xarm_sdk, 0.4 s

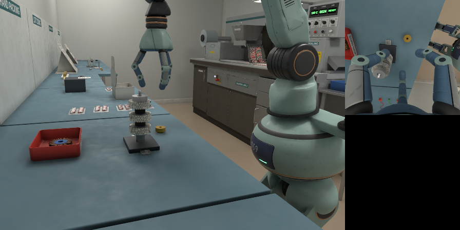R 423 29 160, 0 0 -100, -96 27 0, 64, tips 0 -40 147, 35 20 147, -35 20 147. Base. Camera 533 784 264, -20 -95 -26, -98 20 2
arm.set_servo_cartesian([422.6, 29.0, 159.6, 179.9, 0.2, -105.7])
arm.set_gripper_position(384)
arm.move_thumb(0.0, -40.1, 146.8)
arm.move_index(34.9, 20.0, 146.6)
arm.move_middle(-34.6, 19.9, 146.5)
base.move(0.0, 0.0, 0.0)

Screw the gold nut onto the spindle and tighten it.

arm.set_servo_cartesian([408.2, 9.6, 80.8, 179.7, -0.1, -108.2])
arm.set_gripper_position(383)
arm.move_thumb(0.0, -39.9, 146.7)
arm.move_index(34.8, 19.7, 146.6)
arm.move_middle(-34.4, 19.8, 146.5)
